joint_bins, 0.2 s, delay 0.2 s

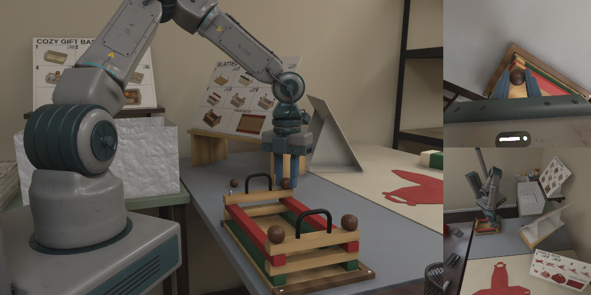R joints -12 40 -54 113 43 49 121, 462 -229 102, 0 -1 -100, -12 -99 1, 26. Torso joints 605. Base. Camera -311 -479 350, 86 47 -20, 48 -88 -2

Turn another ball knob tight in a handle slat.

128 128 128 127 128 129 129 83 128 128 128 128
